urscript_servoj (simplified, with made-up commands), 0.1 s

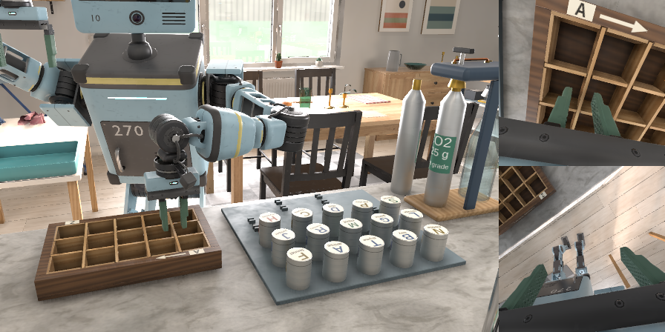R joints 155 42 -81 104 -47 115 -105, 345 -198 390, 0 0 -100, 0 -100 0, 110. L joints 106 36 -80 98 85 -97 -97, 516 169 63, 0 0 -100, 38 -93 0, 30. Torso joints 434. Base. Camera 1319 356 505, -94 -2 -35, -3 100 1
right: servoj([2.7103, 0.7327, -1.4108, 1.8161, -0.8255, 2.0060, -1.8411])
right: rq_move(0)
left: servoj([1.8547, 0.6220, -1.3901, 1.7033, 1.4765, -1.6893, -1.6904])
left: rq_move(185)
set_torso([0.434])
set_base([0.000, 0.000, 0.0000])

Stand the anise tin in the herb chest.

right: servoj([2.7097, 0.7303, -1.4114, 1.8160, -0.8254, 2.0050, -1.8395])
left: servoj([1.8953, 0.6777, -1.3520, 1.7135, 1.5222, -1.7429, -1.6279])
left: rq_move(157)
